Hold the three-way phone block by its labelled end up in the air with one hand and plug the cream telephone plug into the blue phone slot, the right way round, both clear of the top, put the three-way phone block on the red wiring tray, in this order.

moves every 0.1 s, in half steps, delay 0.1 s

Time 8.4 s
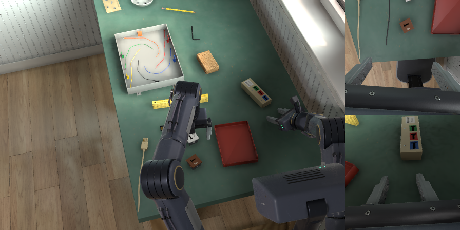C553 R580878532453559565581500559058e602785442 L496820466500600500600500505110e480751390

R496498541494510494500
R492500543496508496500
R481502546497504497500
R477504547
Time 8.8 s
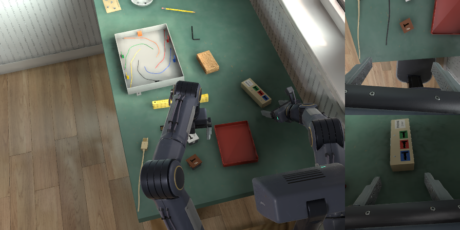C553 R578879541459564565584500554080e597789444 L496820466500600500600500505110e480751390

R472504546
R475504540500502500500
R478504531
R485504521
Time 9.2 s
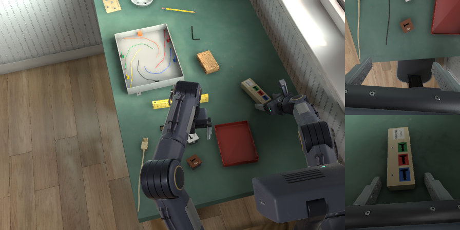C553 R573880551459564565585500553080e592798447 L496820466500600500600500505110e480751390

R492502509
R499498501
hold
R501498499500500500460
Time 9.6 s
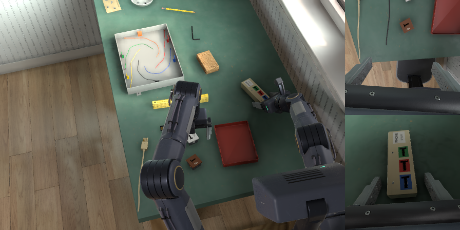C553 R571880553459564565585500553080e590802448 L496820466500600500600500505110e480751390

R500498497500500500460
R500498497500500500460
R501498499500500500460
R501498499500500500460
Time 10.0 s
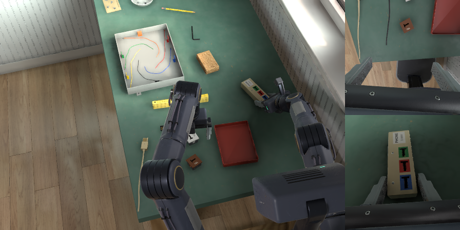C553 R571880553459564565585500553049e590802448 L496820466500600500600500505110e480751390

R503498497500500500490
R501498496500500500490
R500498497500500500490
hold
hold
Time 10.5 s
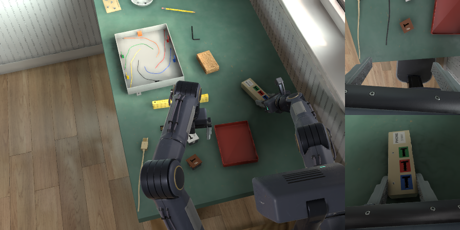C553 R571880553459564565585500553048e590802448 L496820466500600500600500505110e480751390

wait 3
R500488494 L509500508501496499465
R496474487 L520504522501488496500
R487452476504498499500e487456482 L537510542503478491500
R478438462508494500500e494436472 L552514559504470487500
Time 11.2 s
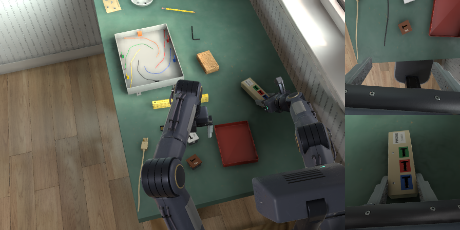C553 R571878552459564565585500553048e589799447 L498820469501600500600499509110e480751392

R468432441516488498500e511418463 L565516574504464484500
R461438426521482498500e528416457 L573518582505460483500
R455446417525478497500e528426457 L573518585507458484500
R452446412528476497500e516434455 L573518588508458483500
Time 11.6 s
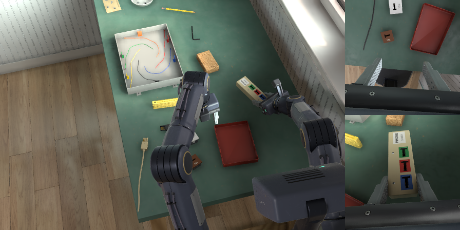C553 R565866542455558568581493559048e591783440 L510824483511599504594488533075e486756405

R451448410527476495500 L572518587507458482500
R451450413527478495500 L570518585507458482500
R454454419525478497500 L568518583505460483500
R462460430524480498500 L559514571505466486500
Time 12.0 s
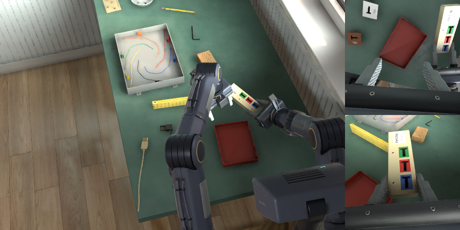C553 R554855523446546570570478568048e592770429 L526828502521597513577476559075e494764418

R472470448517486500500 L545510555506474489500
R483480466510492498500 L526504534504484493500
R490488482506496500500 L510502515503492497500
L503500503
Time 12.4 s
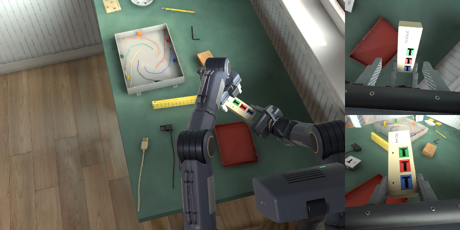C553 R548849512439539569562469572048e591764423 L535830513525595519562469572075e501771426

hold
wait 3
L500498497
L501496496
hold
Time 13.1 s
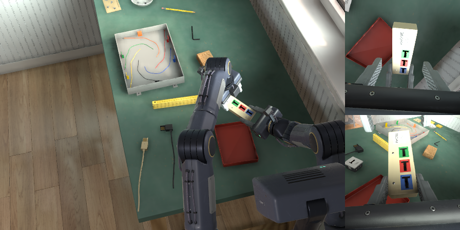C553 R548848512439538569562468572048e590764423 L536831514525595520561468572075e501771426

L500498497
hold
hold
L501508499
L504518501501500499500
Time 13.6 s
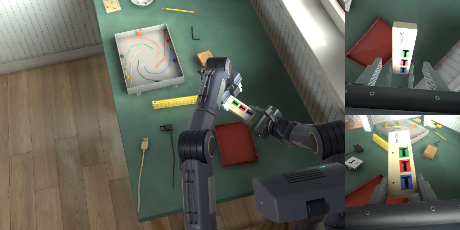C553 R548848512439538569562468572048e590764423 L536830514525595520561468572075e501771426

L510536507
L514550508
L516556510
L514554511
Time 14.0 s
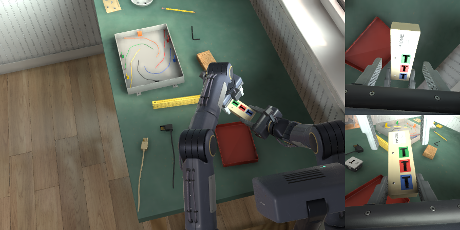C553 R548848512439538569562468572048e590764423 L538839516526594520561468572075e502773428

L511542508
L507528504
L503512500
hold
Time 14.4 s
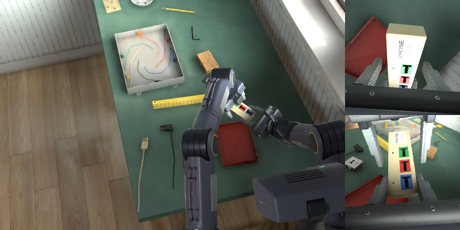C553 R548848512439538569562468572048e590764423 L540847518526594520561468572075e503777431

hold
L500498497500498500460
L501498499500498500460
L501498499500500500460
hold
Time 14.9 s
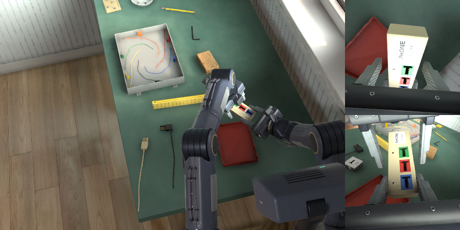C553 R548848512439538569562468572048e590764423 L540847518526594521560468573075e504777431

L500498497500500500460
L500498497503500500460
L500498497503500500490
L500498497500500500490
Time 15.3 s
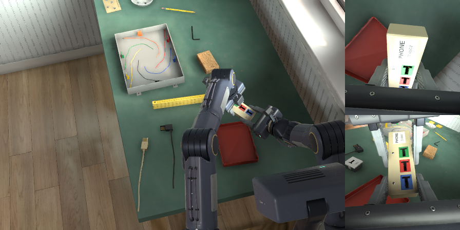C553 R548848512439538569562468572048e590764423 L540847518526594521561467573048e504777431

L500498497500500500490
hold
hold
hold
hold
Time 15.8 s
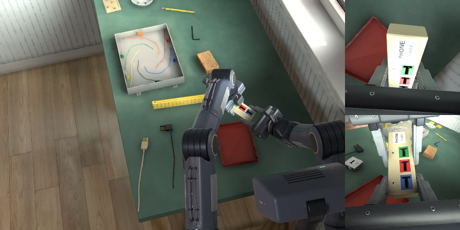C553 R548848512439538569562468572048e590764423 L540847518526594521560468573047e504777431

hold
R500500500500500500522
hold
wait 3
R500498497
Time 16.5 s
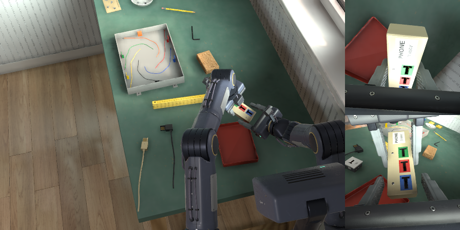C553 R548849512439538569562468572070e590764423 L540847517526594521561467573047e504777431

R503496494
R506494489
R512490481
R524484473499500499500
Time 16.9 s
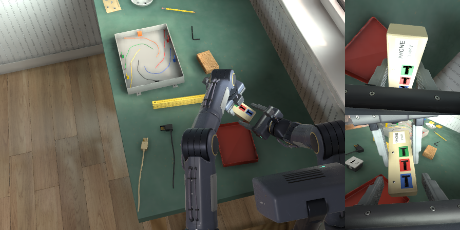C553 R549848511439538569562468572070e591764423 L540847518526594521561467573047e504777431

R536474468494496497485 L501498496501502501500
R546462467487492496500e550468463 L501496493504508504500
R555454472480490495500e549468458 L503494486509514511500
R556448479474486492500e539472457 L504492476513524518500
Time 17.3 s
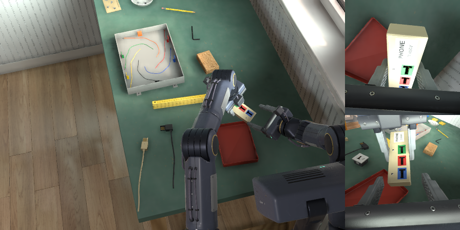C553 R557842505437543565558471576070e598758416 L540847517524594522564467570047e504776430

R558446484472484489500e525478466 L507490470517532525500
R556450482470484488500e510486476 L505490469520534528500
R554448482467484488500e498492487 L505486466522538529500
R548452482467484488500e490502502 L504486465520538531500
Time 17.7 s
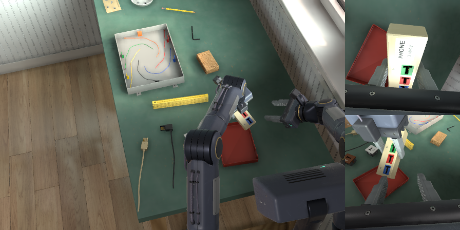C553 R569831501435559547548484586055e604753408 L541846511513594530583473549047e506769424

R537458483467482488500 L507486465520538531500
R522464483466482486500 L508488466523538531500
R507470484466482486500 L507486467522538529500
R491476486464482488500 L507486465520538531500
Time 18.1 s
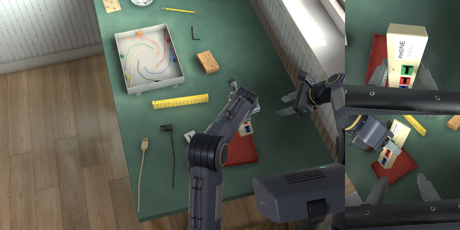C553 R576823498436574523536502593055e602754410 L543843504503590543597488519047e508761415

R476484488466482489500 L508486466520538531500
R463490489467482488500 L509486467522538529500
R450492491467482488500 L509486467523538531500
R448496491469482489500 L508486466522536529500
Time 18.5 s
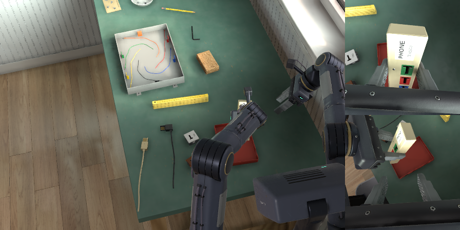C553 R571820496442582496526523594055e596761419 L545841498498582557599509491047e511755406

R449498492470484491500 L511486466522536529500
R459498493474486492500 L509486467519534527500
R470498493480490495500 L508488474514526522500
R480498495489494497500 L505492483510518515500
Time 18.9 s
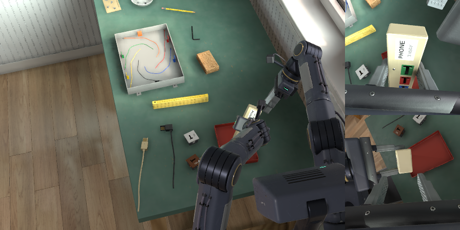C553 R561819495450582473518540590055e591772431 L547838491498573569590531470047e515751396

R489498494493496499500 L504496490506510508500
hold
R499500499500500500500
L500498497500500500500
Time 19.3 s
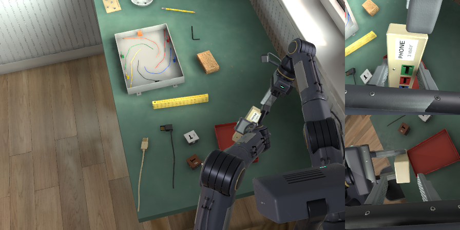C553 R559819495451581468516545588055e590777435 L547838490499570571586537465047e517750393

hold
R497502494
R490512490
R480526486
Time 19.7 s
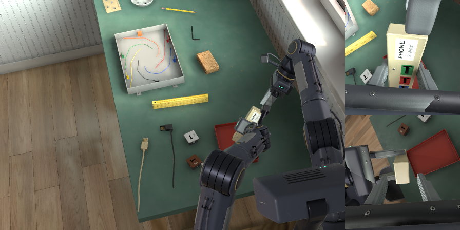C553 R559820494451581468516544588055e590777435 L547838490499570571586537465047e517750393

R473540482
R469550478
R469554475
R471546478e473496488
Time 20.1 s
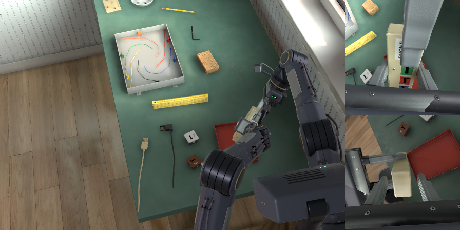C553 R553829491451581468516544588055e586774432 L547837490499570571586537465047e517750393

R479534482
R487518490
hold
R500500497
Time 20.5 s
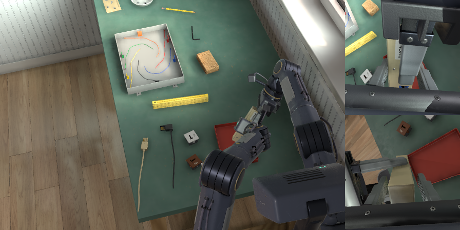C553 R549835488451581468516544588055e582773430 L547837490499570571586537465047e517750393

R500500497500500500460
R500498497500500500460
R500498497500500500460
R501498499500502500460
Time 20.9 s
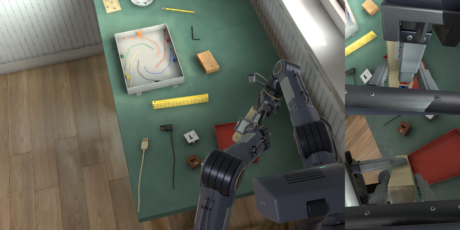C553 R549836488451581468516544588038e582773430 L547838490499570571586537465047e517750393

R501498499500500500469
hold
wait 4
L499500499500500500522
hold
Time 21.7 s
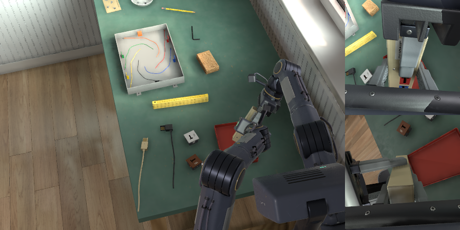C553 R549836488451581468516545588029e582773430 L548837490499570571586537465047e517750393

hold
L500498497
hold
hold
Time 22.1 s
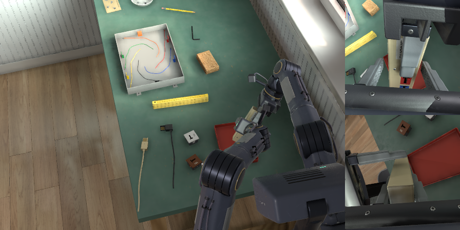C553 R549836488451581468516544588029e582773430 L547837490499570571586537465069e517750393

L500494492
L500486486
L500470469
L502452449
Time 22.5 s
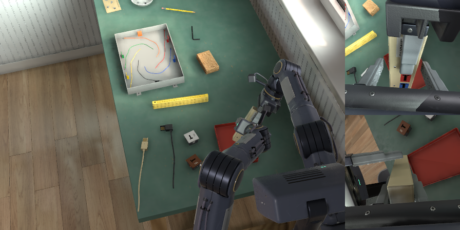C553 R549836488451581468516544588029e582773430 L547836488499570571586537465069e516749392

L486446442497498500478
L458458454491496497500
R499500499 L430484477484492496500
L408510503479488496500
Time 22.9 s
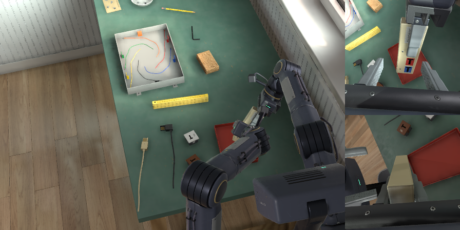C553 R549835488451581468516544588029e582773430 L542826478498573569587534466067e505746383

L400528520477488495500
L396534524476488493500
L398532521476488493500
L397530523477486495500
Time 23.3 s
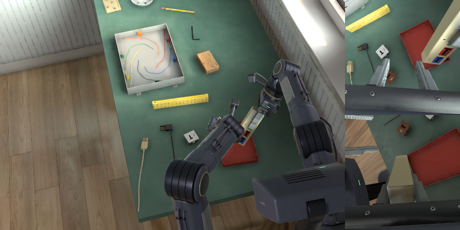C553 R549836488451581468516544588029e582773430 L521832482496583555591525468047e494747386

L397532523477486495500
L398534521477488495500
L401536521477488495500
L401538521477488495500
